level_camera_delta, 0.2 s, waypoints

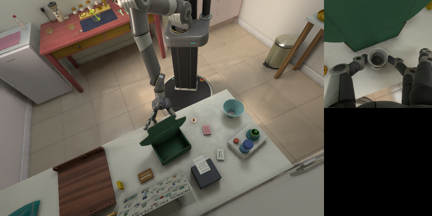R -121 897 445, 4 71 -70, -100 0 -6, 47, tips 0 -37 175, 30 113 166, 0 33 178, -30 112 168. Base. Camera 951, -13 84 53, 99 15 0

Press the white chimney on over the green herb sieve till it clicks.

R500480506500500500485t500519495i500494504m500470490r500495504
